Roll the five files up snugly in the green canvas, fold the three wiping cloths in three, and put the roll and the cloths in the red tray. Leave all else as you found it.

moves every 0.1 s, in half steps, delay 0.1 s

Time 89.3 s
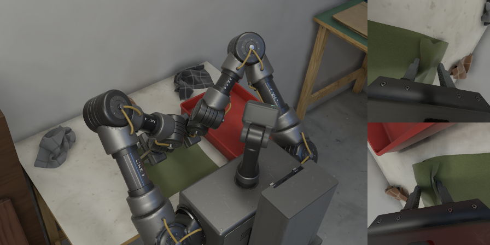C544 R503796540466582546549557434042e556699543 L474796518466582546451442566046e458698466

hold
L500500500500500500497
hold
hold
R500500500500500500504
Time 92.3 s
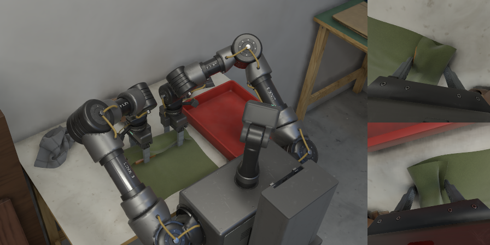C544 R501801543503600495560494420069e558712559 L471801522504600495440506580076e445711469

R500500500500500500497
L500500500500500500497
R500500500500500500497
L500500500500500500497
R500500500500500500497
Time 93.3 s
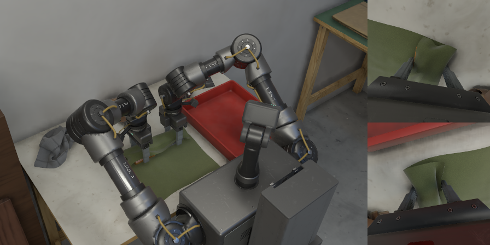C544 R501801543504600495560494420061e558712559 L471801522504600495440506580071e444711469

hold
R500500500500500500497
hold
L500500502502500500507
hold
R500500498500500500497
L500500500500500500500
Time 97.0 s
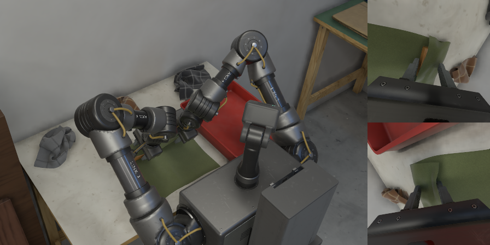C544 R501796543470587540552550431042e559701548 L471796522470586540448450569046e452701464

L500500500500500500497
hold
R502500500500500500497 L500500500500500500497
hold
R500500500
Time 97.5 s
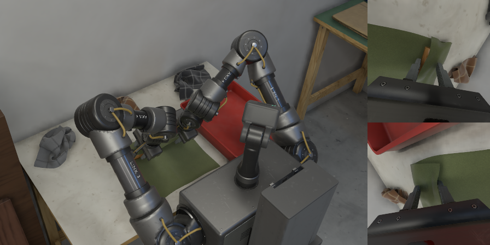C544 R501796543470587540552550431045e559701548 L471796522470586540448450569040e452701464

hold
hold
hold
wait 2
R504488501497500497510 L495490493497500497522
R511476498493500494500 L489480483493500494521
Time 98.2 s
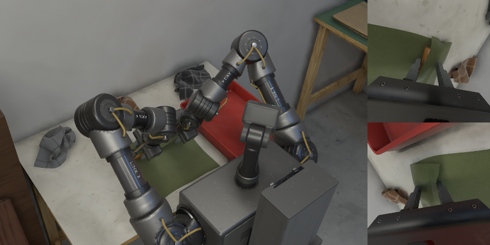C544 R501796543470587540552550431042e559701548 L471796522470586540448450569040e452701464

R518466492486500489500 L492468472488498491500
R525464479481500485504 L500464463481500485497
R530468468475500482500e538484504 L518468457475500482500e487482456
R534478456475500482490e530486503 L532478450474500480490
R538486449475500482500e522492503 L541486446475500482500
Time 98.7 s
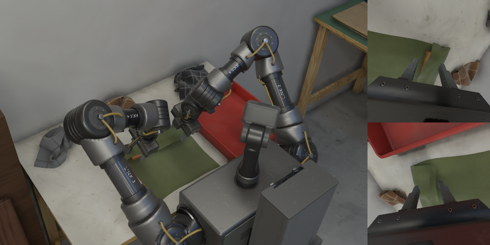C544 R506789539479594528556535425047e567698550 L471789514479593529444464575053e447698454

R543492444477500483496 L544490442477500483496
R544496442479500483500 L547496439479500485500
R544500440483500486500 L547500439481500485497
R544508442484500488500 L544508440484500488500
R541514444488500491495 L544514442488500491500e497498495
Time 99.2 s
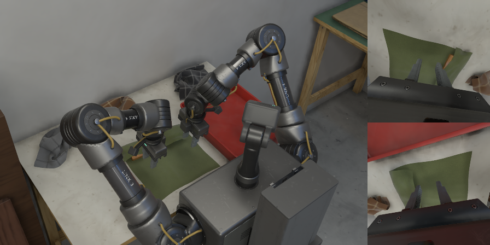C544 R516787525493599510559513421038e572696551 L482787500492599510441487579035e446696450

R540520448490500492500 L541520444490500492500e500500498
R538524449492500492500 L541524446489500493497
R533532454491500494500e485510503 L536532451491500494507
R529540461 L532540458
R520540476 L520540474497500497500
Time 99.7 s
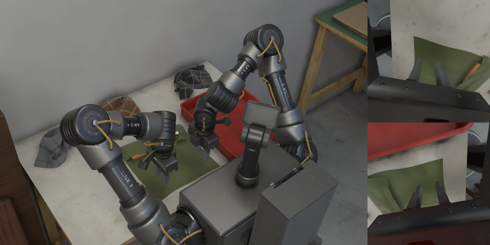C544 R526792512499600502560502420033e570698552 L493792486499600502440498580032e446696450

R509532486498500500500 L511532486
R503516497 L503518497
R500506498
R500500500
hold
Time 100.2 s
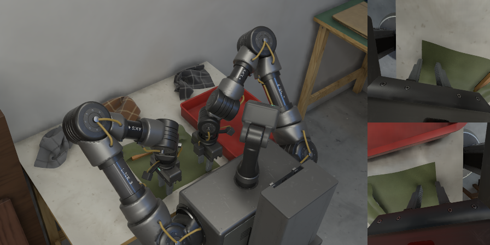C544 R529799509500600500560500420033e565701553 L495799482500600500440500580032e446699455

hold
hold
hold
R500508500 L500508500e517484496
R500514500 L500516500e535470491
R500516500 L500516500e548462488
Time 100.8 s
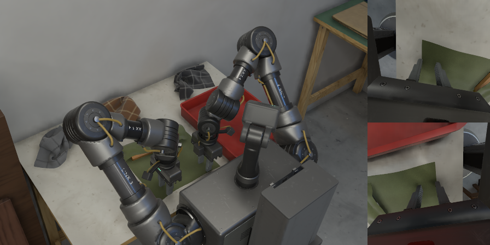C544 R529799508500600500560500420033e565701553 L495799482500600500440500580032e447698455

R502512500 L500510500e544464487
Le529476490
R500504500500500500493 L500504500500500500494
R498504502 L500504502
R497504503500500500490 L497504503500500500490
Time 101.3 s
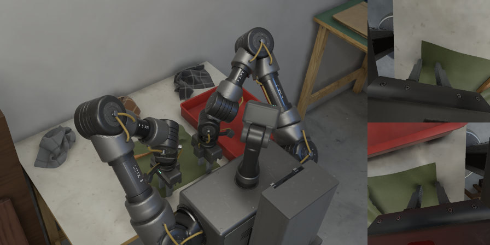C544 R529801508500600500560500420033e563702553 L495801482500600500440500580032e456691453

R497504505500500500494 L495504505
R496504507500500500491 L495504505500500500492
R494504507 L495504505
R496504507500500500496 L495504505500500500495
R497504505 L495504505
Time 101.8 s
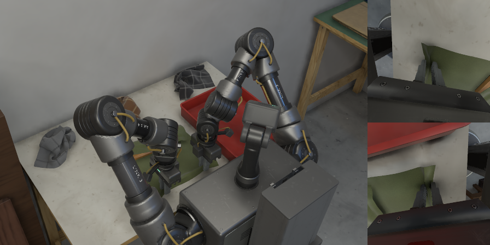C544 R528801509500600500560500420014e564703554 L495801483500600500440500580015e455691453

R497504505500500500497 L495504505500500500497
R496504507 L495504505
R494504507 L495504505500498500495
R494504507 L494504507
L495504505
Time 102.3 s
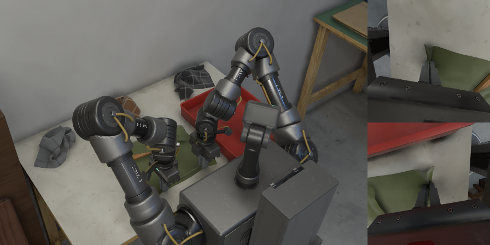C544 R527801511500600499560500420008e564703554 L494801484500600500440500580002e454692453

R497504503
L498504502
hold
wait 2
R497490503 L497492505
R496476507 L494478509
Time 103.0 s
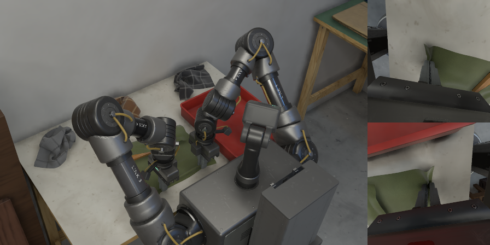C544 R527801511500600500560500420008e564703555 L493801485500600500440500580002e454692453

R493456511 L489458514
R491444512 L486444515
R486438517502500500500e536468484 L483438521e505478458
R483442523e533472483 L482442525e510480463
R479446528e526478485 L479446528
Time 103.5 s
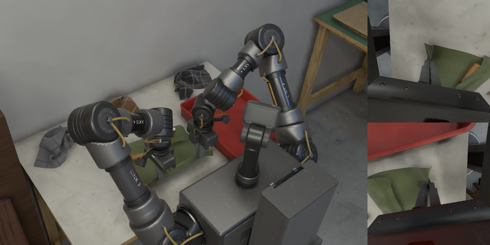C544 R524789515500600500560500420008e571698553 L490789489500600500440500580002e453689445

R476448534 L477448532
R471450537 L474450535
R471456539 L471454539
R470462542 L468460542
R467464546 L468466544
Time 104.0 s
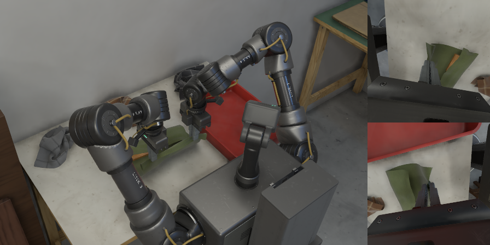C544 R518776523500600500560500420008e576694550 L484776498501600500440500580002e456686440

R465470547 L465472547
R462476549 L462476549
R462482551e480494481 L462480551e505510532
R460486552 L462486553
R462492551 L462492553
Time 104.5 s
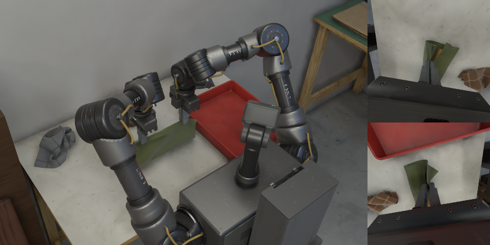C544 R508770536500600500560500420008e573693547 L475770510501600500440501580002e458686445

R462496553 L460496552
R462506553 L462504551
R462514551 L462514551
R462522549 L462524551
R462526549 L462528549e493532548
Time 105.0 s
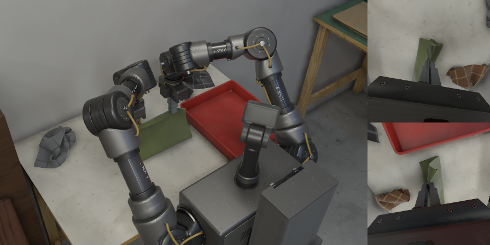C544 R499771549500600500560500420008e564695545 L465771523501600500440501580002e460690456

R465534545 L465532545e489536547
R468538542 L468536542
R471542539 L470542541
R473546537 L473546537e483542541
R477552532 L477552532e479544538
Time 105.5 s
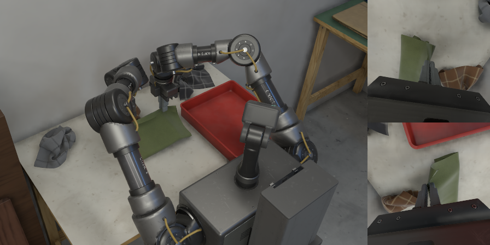C544 R490780560500600500560500420008e555702546 L456780535500600500440501580002e459699468

R479554528 L479554528e482542533
R485546519 L485546519e487534524
R491532512 L491532512e486526515
R497516505 L497516505
hold
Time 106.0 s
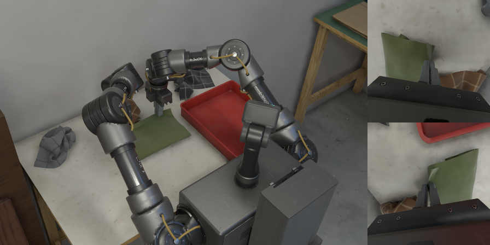C544 R486791566500600500560500420008e549710550 L452791540500600500440500580002e455708475

hold
L500500498
hold
R498500502 L498500500
R497500503 L497502503
R494502507 L497506505
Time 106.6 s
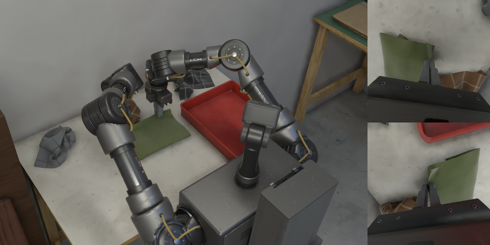C544 R486791566500600500560500420008e549711550 L452791540500600500440500580002e454709475

R494506509 L496512507
R492510510 L494514507
R493510511 L495516505
R494512509 L498514502
R494512507 L500510500
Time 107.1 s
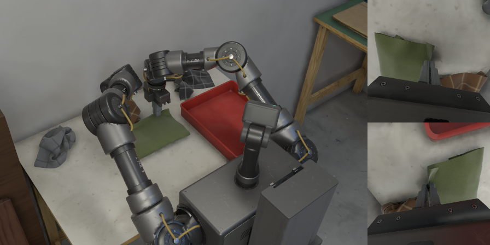C544 R484793568500600500560500420008e547712550 L451794542500600500440500580002e454711477

R495512505 L500506500
R497510503
R500506502
hold
R500500500
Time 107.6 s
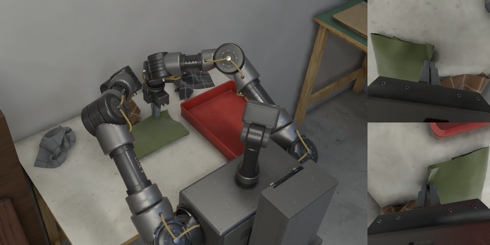C544 R483795569500600500560500420008e545714551 L451796542500600500440500580002e453712478

hold
hold
R500500500500500500514 L500500500500500500518
hold
hold
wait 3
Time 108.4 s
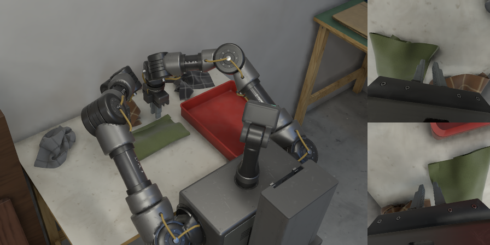C544 R483796569500600500560500420022e545715551 L451796542500600500440500580020e453712478

hold
hold
hold
hold
hold
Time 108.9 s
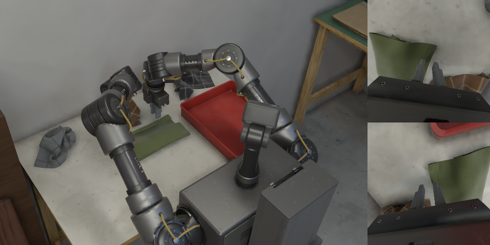C544 R483796569500600500560500420022e545715551 L451796542500600500440500580020e453712478

hold
R498490498 L507490504
R497478493500500500508 L513480507500500500508
R499466487 L523466507
R505460479500500500526 L529460500500502500531
R517466469e522466486 L533464483
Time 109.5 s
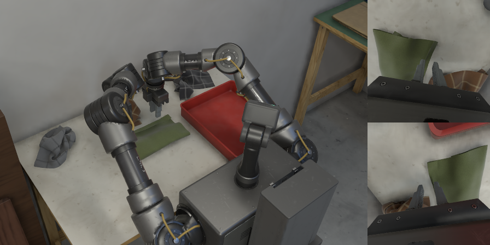C544 R483792568500600500560500420030e545713549 L453792543500600500440500580024e456711478

R527476463500500500521 L533476464500500500536
R532486458 L535486453
R532492456500500500520 L535492453500500500531
R532498456 L535502453
R532500458500500500520 L535510455500500500517
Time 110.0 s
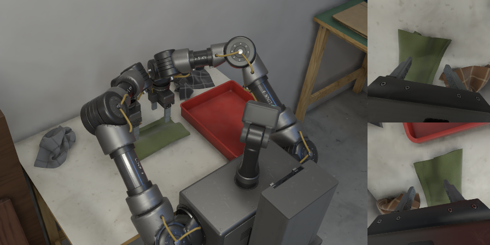C544 R489786558500600500560500420079e553706549 L462786535500600500440500580088e454705471

R532506456 L527514463e484494480
R532512460498500500509 L518514475
R525514469 L509508488
R517512477
R509506488 L500500500
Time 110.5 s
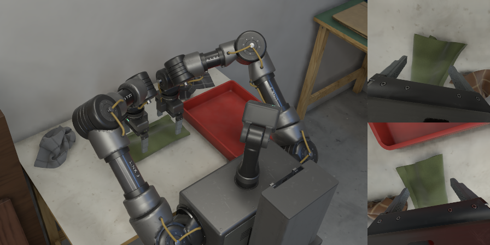C544 R497788548500600500560500420105e560704553 L468789527500600501440499580105e450703466

R503502495
hold
hold
R502504498500500500494 L503504497500500500497
R503508495500500500484 L506508493500500500490
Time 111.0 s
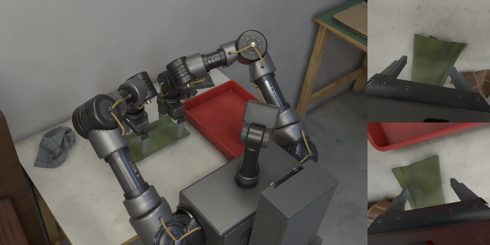C544 R498789547500600500560500420105e560704553 L468789527500600500440500580105e450703466

R506514493 L506514491500500500496
R506520493 L506516491
R503522495 L506520493
R501522496 L503522497
R500524498 L500524498
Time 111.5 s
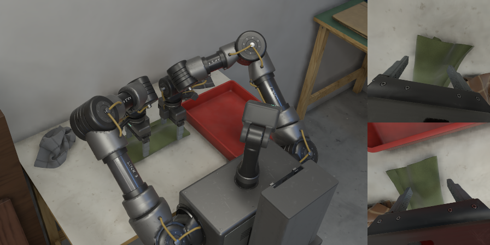C544 R499793545500600500560500420089e560706555 L469793525500600500440500580098e448705466

R500524500 L500526500
R500524500 L502526500
R500522500e494506501 L500524500
R500518500e494504501 L500518500
R500512500500500500492 L500512500500500500493
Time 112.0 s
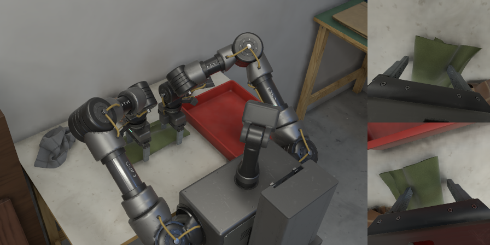C544 R499799545500600500560500420089e559709557 L469800525500600500440500580098e446709468

R500506502 L500506502
R497502505500500500489 L497502505500500500486
R494500507 L494500507
R494500507500500500494 L494500507500500500494
R494500507 L494500507
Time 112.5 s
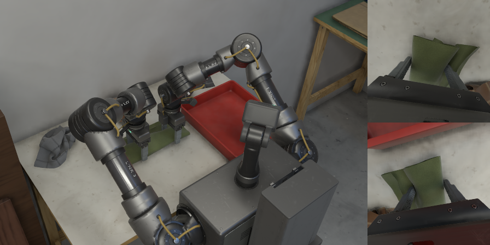C544 R498801546500600500560500420068e558710557 L468801526500600500440500580079e446710470

R496500507 L495500505
L497500503
hold
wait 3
R498500502500500500496 L498500502500500500496
L497500503
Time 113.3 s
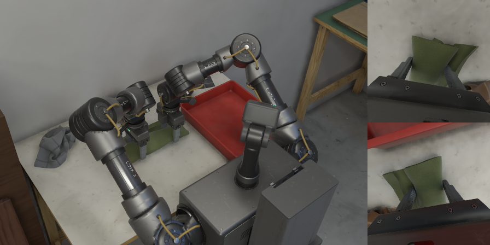C544 R497801547500600500560500420068e557710557 L468801527500600500440500580078e446710470

R498500502
R500500502500500500496 L500500502500500500496
L500500500
R500502500500500500496 L500500500500500500496
hold
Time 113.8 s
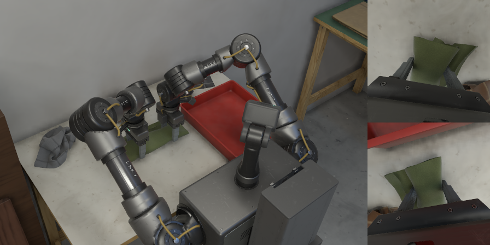C544 R497801548500600500560500420061e557710557 L467801527500600500440500580074e447710470

R500500500500500500496 L500502500500500500496
hold
R500500498500500498496 L500500500500498500496
hold
R500500500500500500496 L500500500500500500496
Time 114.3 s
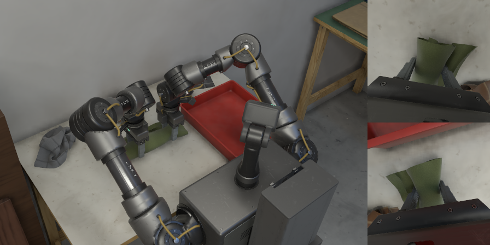C544 R497801548500600500560500420050e557710557 L467801527500600500440500580063e446710470

hold
R500500500500500500496 L500500500500500500496
hold
R500500498500498500496 L500500500502500500496
hold
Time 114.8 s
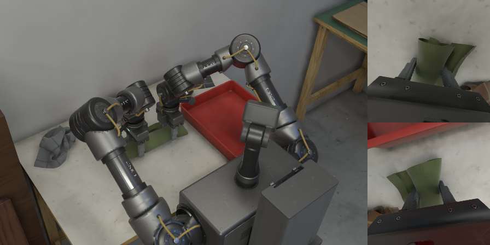C544 R497801548500600501560500420048e557710557 L467801527500600500440500580060e446710470

L500500500500500500505
hold
hold
L500498500500500500505
hold
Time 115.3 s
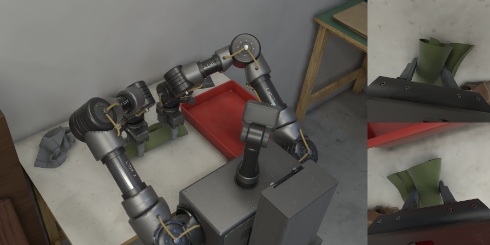C544 R497801548500600500560500420048e557710557 L467801527500600500440500580056e446710470

R500502500500500500496 L500500502500498500508
hold
L500500500500500500490
R500500500500500500505
R500500500 L500500500500500500505
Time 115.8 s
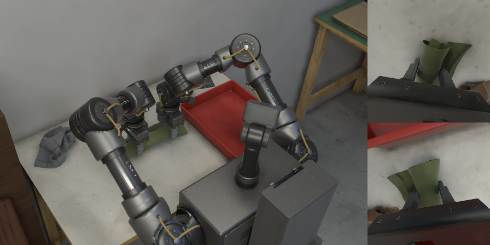C544 R497800548500600500560500420044e557710557 L467800527500600500440500580045e447710470

R500498500 L500496500
R500492500 L500492500
R500486500 L500486500
R500484500500500500509 L500484498
R500484500 L500484498
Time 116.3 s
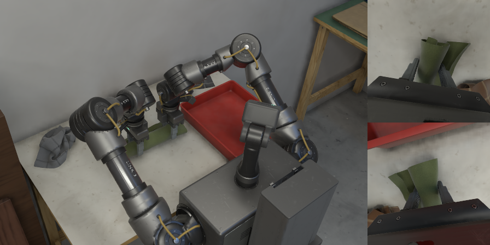C544 R497799548500600500560500420042e557710557 L467799527500600500440500580050e447709470

R500484500 L500486500
R500484500 L500486500e510488494
R500486500 L502486500
R502490498 L502490500
L500494500
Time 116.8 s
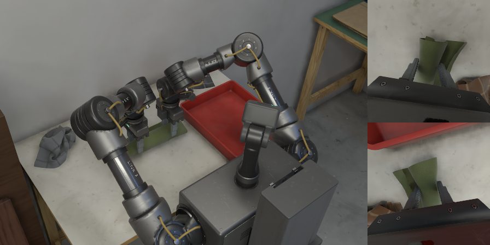C544 R497795548500600500560500420042e558708555 L467795527500600500440500580050e448707468

R500498500
hold
hold
hold
hold
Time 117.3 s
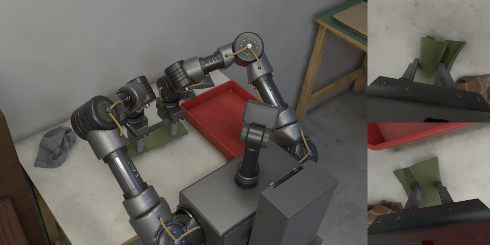C544 R497795548500600500560500420042e558707555 L467795527500600500440500580050e449706468

R506500493500500500526 L503500497500500500516
R509498486 L506498493
R509498488
hold
R500506500 L500506500
R500514500 L500514500
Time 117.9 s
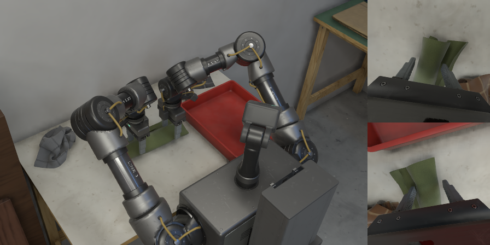C544 R499794546500600500560500420068e559707555 L468794526500600500440500580066e449706468

R500518500 L500520500
R500520500 L500518500
R500518500 L500518500
R500518500 L500516500
R500514500 L500514500
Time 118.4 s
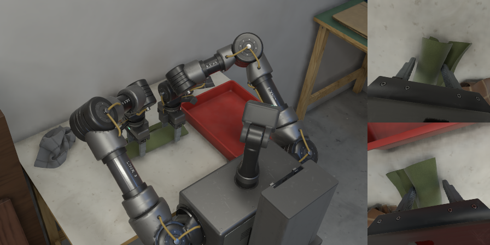C544 R498799546500600500560500420068e558709557 L468798526500600500440500580066e447709469

R500510500500500500490 L500510500500500500492
R500504502 L498506502
R497502505 L497502503
R497502505 L497500503
hold
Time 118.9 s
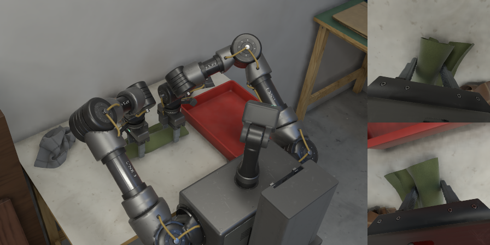C544 R498801546500600500560500420058e557711558 L468801527500600500440500580058e447710470

hold
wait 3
R497500503500500500496 L498500502500500500496
R497500505 L497500503
R497500505
R498500502500500500505 L500500502500500500496
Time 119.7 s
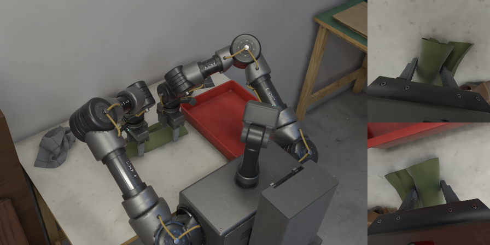C544 R497801547500600500560500420057e557711558 L467801527500600500440500580054e447710470

R500500500500500500505
R500500500500500500505 L500500500500500500496
R500500500500500500505
R500500500500500500505 L500500500500500500496
R500502500500500500505
